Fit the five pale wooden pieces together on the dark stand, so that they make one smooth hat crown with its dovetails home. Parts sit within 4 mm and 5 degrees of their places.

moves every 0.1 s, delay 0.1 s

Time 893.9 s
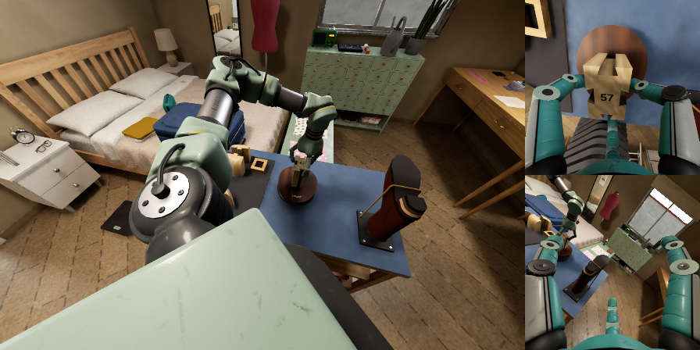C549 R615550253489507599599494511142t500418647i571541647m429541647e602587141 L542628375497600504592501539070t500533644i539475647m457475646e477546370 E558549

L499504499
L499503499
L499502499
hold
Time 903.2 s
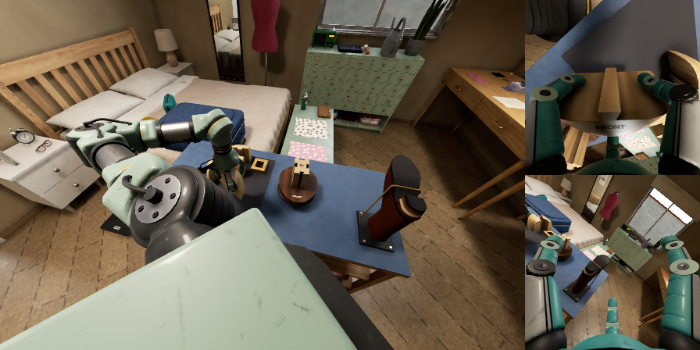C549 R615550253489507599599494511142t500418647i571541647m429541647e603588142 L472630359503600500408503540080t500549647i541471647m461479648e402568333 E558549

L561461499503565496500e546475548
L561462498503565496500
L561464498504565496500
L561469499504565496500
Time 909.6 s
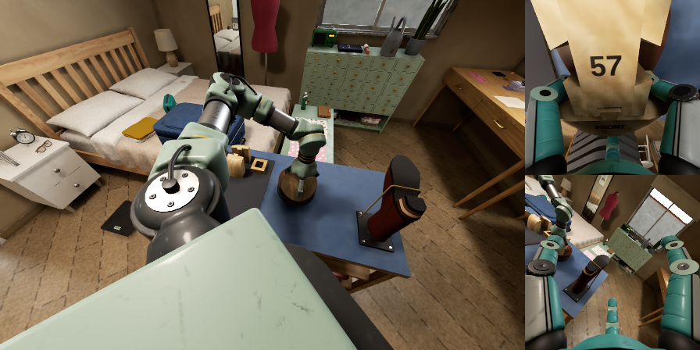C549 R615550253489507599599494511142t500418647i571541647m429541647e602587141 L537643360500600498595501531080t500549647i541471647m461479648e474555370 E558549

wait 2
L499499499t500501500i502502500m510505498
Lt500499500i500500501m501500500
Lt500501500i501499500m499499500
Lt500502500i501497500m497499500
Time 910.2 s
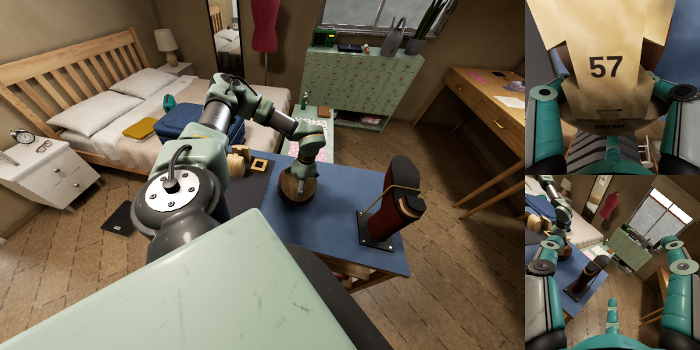C549 R615550253489507599599494511142t500418647i571541647m429541647e602587141 L537644360500600498595501531081t500550647i543473647m461478648e474555370 E558549

Lt500504500i502497500m497499500
Lt500508500i507496500m490494499
Lt500510500i512495500m488492499
Lt500507500i509498500m491494499
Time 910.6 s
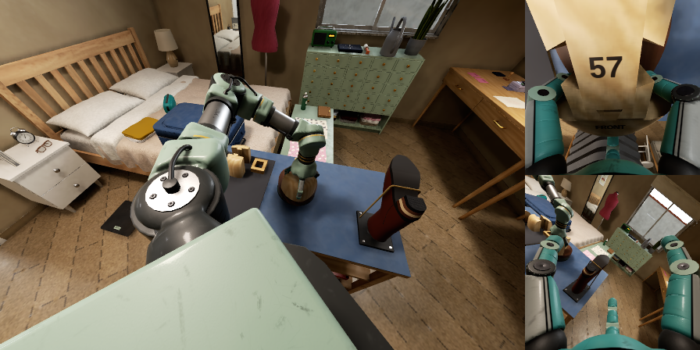C549 R615550253489507599599494511142t500418647i571541647m429541647e602588141 L537644360500600498595501531094t500556647i547469647m454475648e474555371 E558549

Lt500503500i503501500
Lm499499499
hold
L500498500
L500493501
L500486500
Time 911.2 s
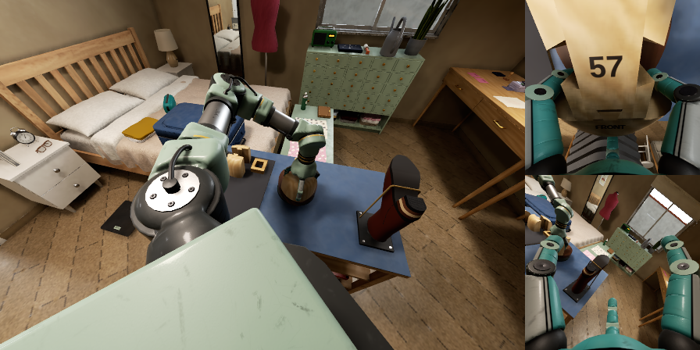C549 R615550253489507599599494511142t500418647i571541647m429541647e602588141 L537644360500600498595501531105t500560647i552469647m448470647e474555371 E558549

L499476500
L499467499
L499460500
L499458499
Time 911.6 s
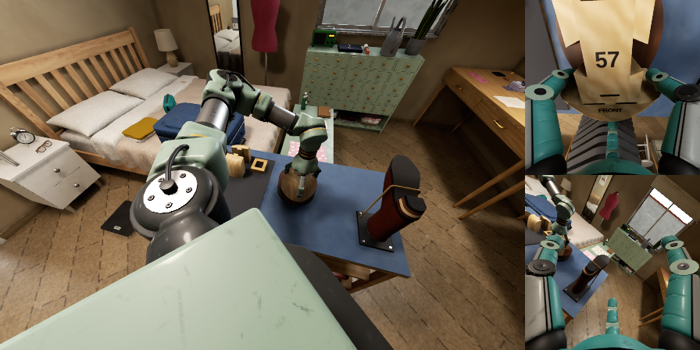C549 R615550253489507599599494511142t500418647i571541647m429541647e602588141 L537637360500600498595501531105t500560647i552469647m448470647e472552371 E558549

L499463500
L499471500
L499480499
hold
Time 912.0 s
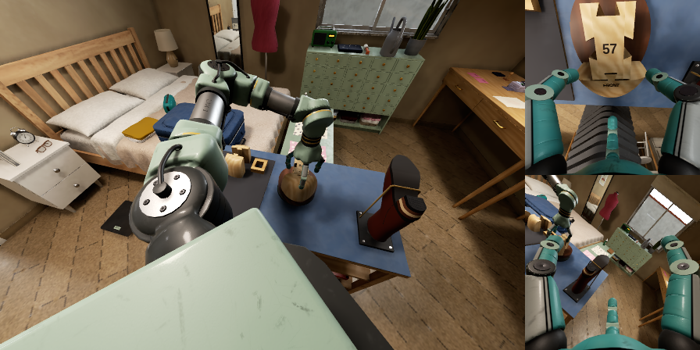C549 R615550253489507599599494511142t500418647i571541647m429541647e602588141 L538624360500600498595500531105t500560647i552469647m448470647e470547370 E558549

L500495499
hold
hold
hold
L487500504504506499500t500496500i498502500m504502500
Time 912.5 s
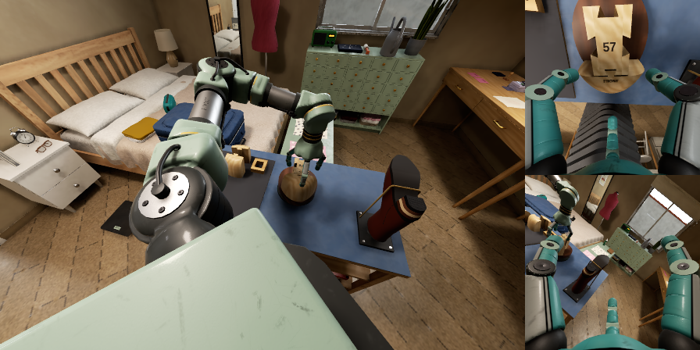C549 R615550253489507599599494511142t500418647i571541647m429541647e602588141 L538621360500600498595501531105t500560647i552469647m448470647e469546370 E558549

L474501509508512498500t500495500i492506500m505502500
L457502516514520497500m505502500
L445503520518526497500i497502499m505503500
L436504523520530499500t500499500i497501500m504503500
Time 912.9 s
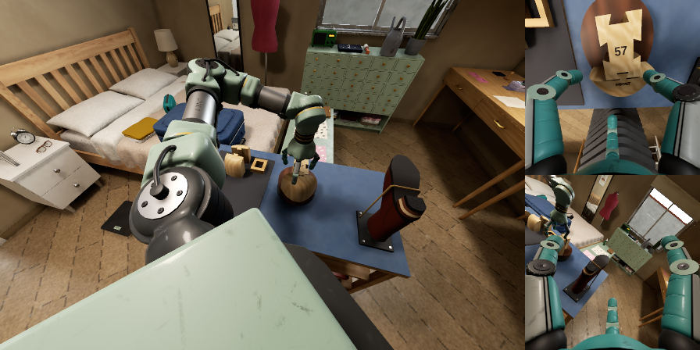C549 R615550253489507599599494511142t500418647i571541647m429541647e602588141 L530622363502600506598497519095t500556647i547473647m452472646e460547369 E558549

L433504524520531502500t500498500
L432504524517531506500t500497500i498501500
L432504524514531510500t500496500
L432504523510531513500t500498500i497502500m504502500e438524460
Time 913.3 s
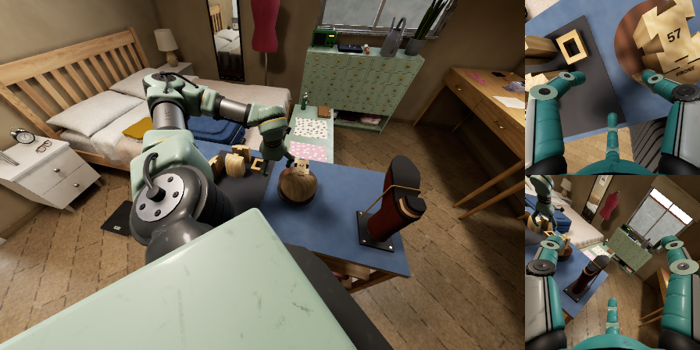C549 R615550253489507599599494511142t500418647i571541647m429541647e603588141 L508624373508596528598497480089t500554647i544474647m455474646e434553361 E558549

L432503523507531516500t500491500i488507499m513507499e447520460
L431503523503531516500t500499500i501500500m500499500e453514459
L431503523498531516500i503498500m497498500e461504463
L431504524493531515500e467498467
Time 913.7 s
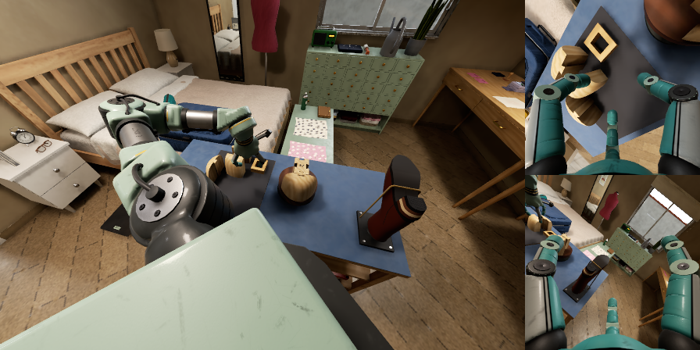C549 R615550253489507599599494511142t500418647i571541647m429541647e603588141 L484625382504594534583516446074t500548647i538478646m463478646e413561347 E558549

L431504525489532513500e478493476
L431504526484533510500e485489484
L433504526481533507500e495488495
L440507524481530504500
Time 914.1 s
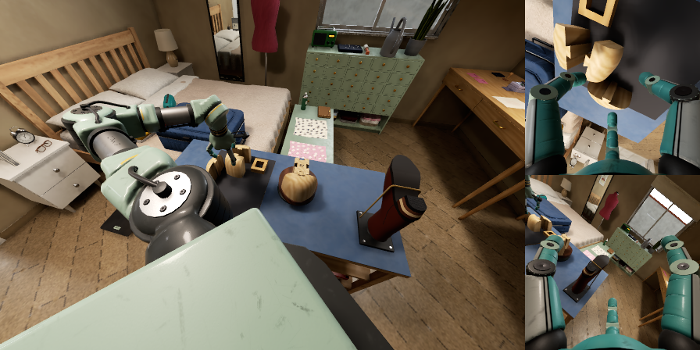C549 R615550253489507599599494511142t500418647i571541647m429541647e603587142 L459627391500598521553518417085t500551647i544475647m457475646e404559337 E558549

L451511520484525502500
L468517512490516501500
L484518505
L495515500499503500500
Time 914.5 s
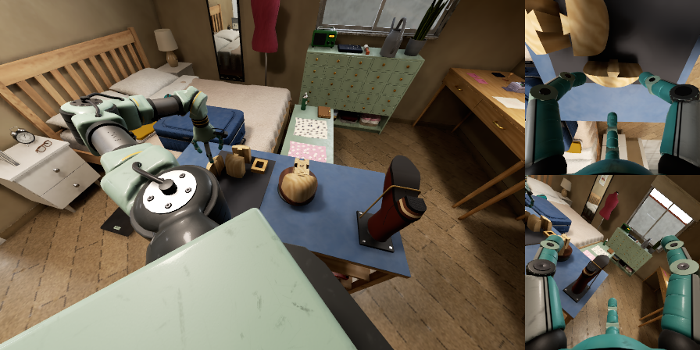C549 R615550253489507599599494511142t500418647i571541647m429541647e603588141 L441632398500600501524501403085t500551647i544475647m457475646e405556339 E558549

L499509499
L500504499
hold
hold
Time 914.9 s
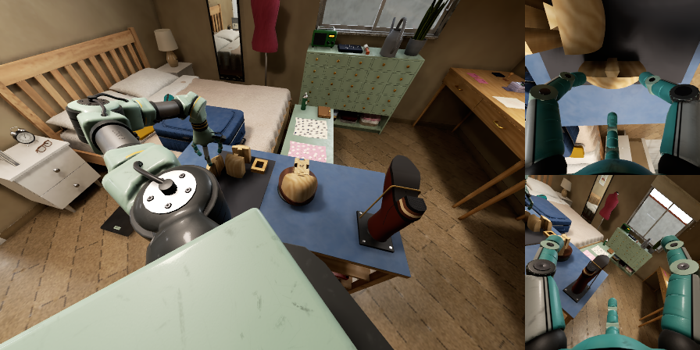C549 R615550253489507599599494511142t500418647i571541647m429541647e603588141 L440637398500600500521500402085t500551647i544475647m457475646e406556340 E558549

hold
hold
hold
L500498498
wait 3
L500503498
L500509498
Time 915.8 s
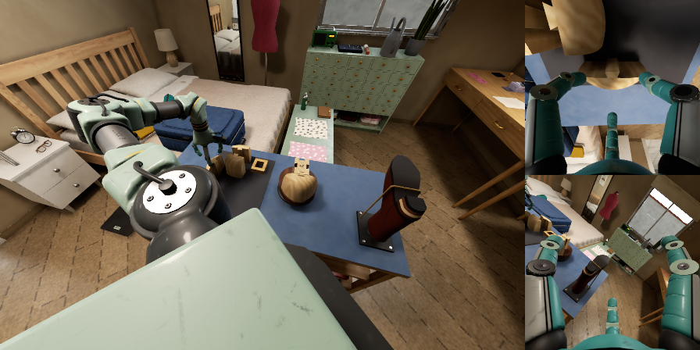C549 R615550253489507599599494511142t500418647i571541647m429541647e603588141 L440637398500600500521500402085t500551647i544475647m457475646e406557340 E558549

L500516498500501500500e504507504
L499522499e505508505
L499526499e507509507
L499528499e508508508
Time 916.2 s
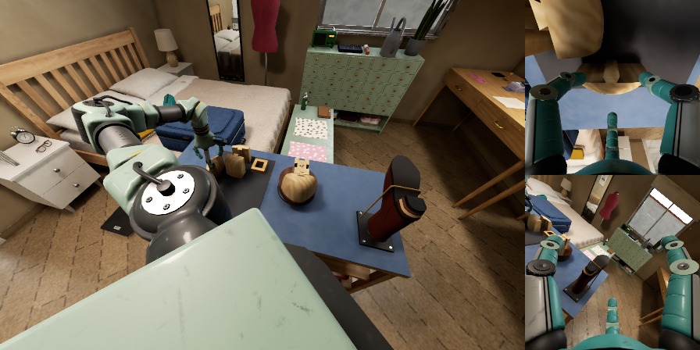C549 R615550253489507599599494511142t500418647i571541647m429541647e603588141 L440642398500600500521500402085t500551647i544475647m457475646e407558341 E558549

L500525499
L500522498
L500517499e508499508
L498513499e507497507
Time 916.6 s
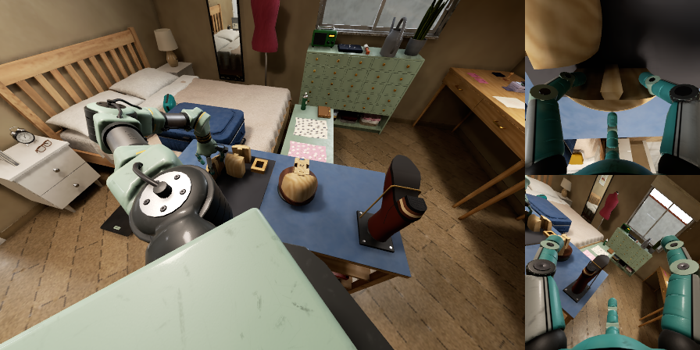C549 R615550253489507599599494511142t500418647i571541647m429541647e603588141 L440652398500600499521499402085t500551647i544475647m457475646e410560343 E558549

L497510499e506496506
L498507499e505497505
L498504499
hold
